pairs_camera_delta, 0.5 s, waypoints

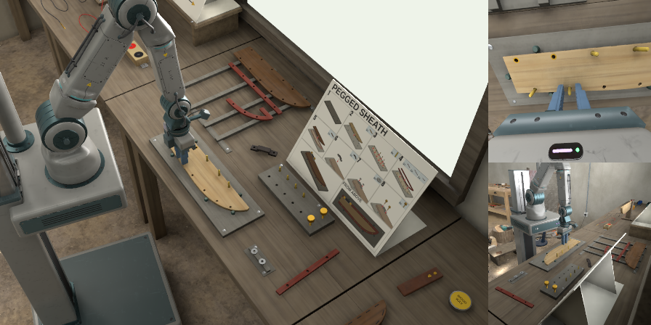R -191 -16 1824, 0 66 75, 55 62 -56, 22. Base. Camera 2190, -1 -66 -75

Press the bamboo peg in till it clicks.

position x=+0 y=-4 z=-4 rotation rx=+0.3 ry=+0.3 rz=-0.3 | base forward=+0 left=+0 turn_left=+0.0
